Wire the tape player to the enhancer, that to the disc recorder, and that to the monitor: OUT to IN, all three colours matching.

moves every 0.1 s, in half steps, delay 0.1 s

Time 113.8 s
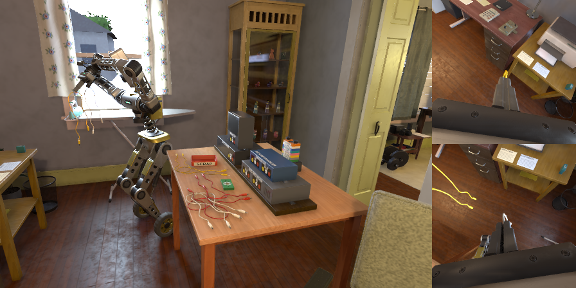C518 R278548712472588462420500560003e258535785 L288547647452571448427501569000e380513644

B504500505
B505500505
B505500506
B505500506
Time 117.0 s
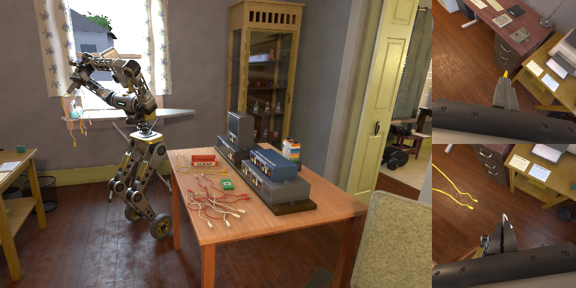C518 R271548692477588459414500550003e243535762 L289547628458571443420501560000e380513636

B504500504
B513500516
B528501533
B543502550
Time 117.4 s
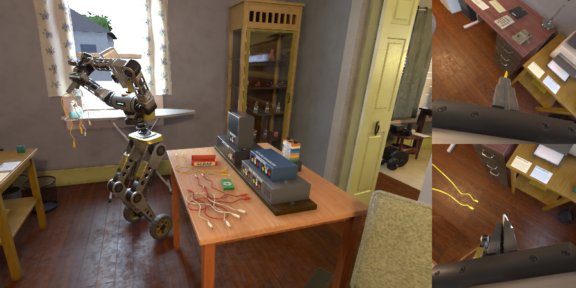C518 R270548687478588458412500547003e241535758 L290546624460570441418501557000e380513634

R497502492 L499504492 B553503561
R499502494 B557503565
R502500498500498500500 B554503562
B546502553
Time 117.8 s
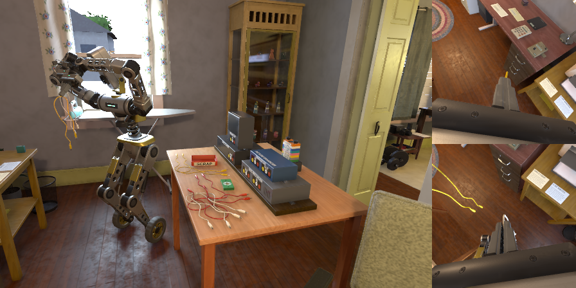C518 R265548653486588456405500531003e225535722 L296547595471571435409501542000e383513623

B533502539
B517501521
R501498506
R499498508498502500500 L499496506 B499500500
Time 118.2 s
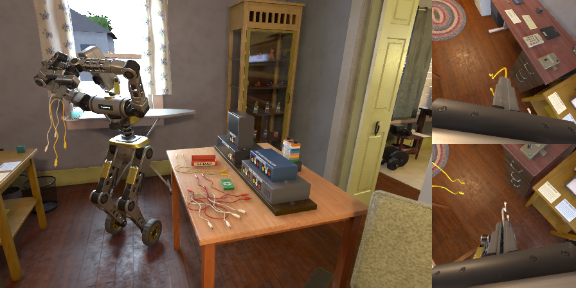C518 R265548634491589455402500521003e217535693 L302547579477571433406501533000e386513614

B500500501
B503500503
B505500505
B506500506
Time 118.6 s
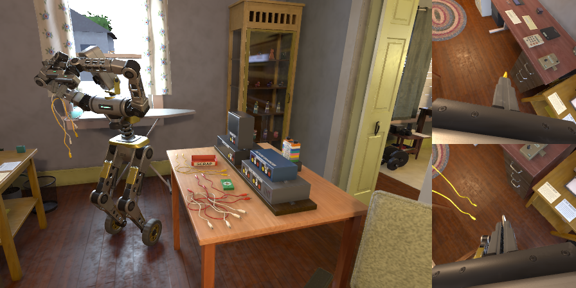C518 R265548634491588454402501521003e216535692 L302547579478571433405501532000e386513614

B507500508
B508500508
B508500509
B508500510
